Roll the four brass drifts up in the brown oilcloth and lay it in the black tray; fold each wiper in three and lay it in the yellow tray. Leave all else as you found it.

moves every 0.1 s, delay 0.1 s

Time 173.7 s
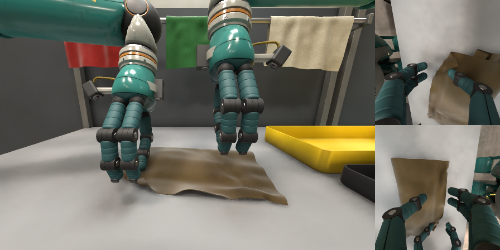C513 R516516298500599483500483401040t500471645i512528647m488528647e590461296 L481526295501594466500534594040t500529645i512472647m488472647e409468294 E500513

R501496513506500500500 L492500487
R501496513506500500500 L492500486
R500497512506500500500 L492500486
R500498512506500500500 L492500487
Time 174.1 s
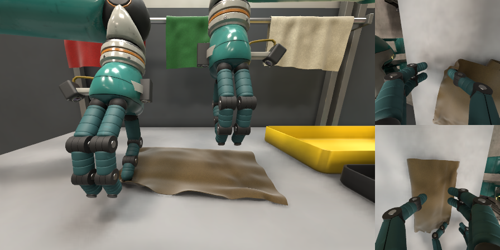C513 R517514304500600492500492400040t500471645i512528647m488528647e590460296 L477526288501594466500534594040t500529645i512472647m488472647e404468291 E500513

R500498511505500500500 L493500488
R500498509504500500500 L495500490
R500499507504500500500 L496500492
R500500505 L497500495
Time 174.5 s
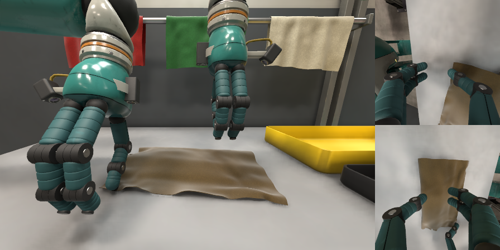C513 R517513308500600498500498400040t500471645i512528647m488528647e590459296 L475526284501594466500534594040t500529645i512472647m488472647e401468290 E500513

L498500497
hold
hold
hold
R500501500t500492500i500509500m500509500 L502492502t500509501i500491500m500491500
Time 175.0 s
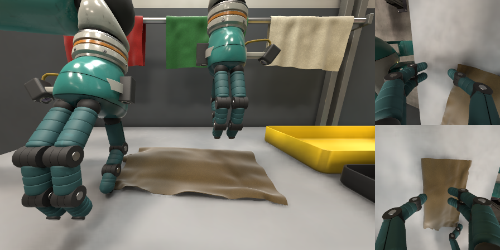C513 R517513309500600500500500400040t500471645i512528647m488528647e590459296 L474526283501594466500534594040t500529645i512472647m488472647e400468289 E500513

R500502501501501500500t500483500i500517500m500517500 L504483505501500500500t500517501i500483500m500483500
R501504501501503500500t500480500i500520500m500521500 L509480514506501500500t500521500i500479500m500480500
R501505501500503500500 L514483523510502500500
R500506502499503500500 L518487530512503499500e518486508
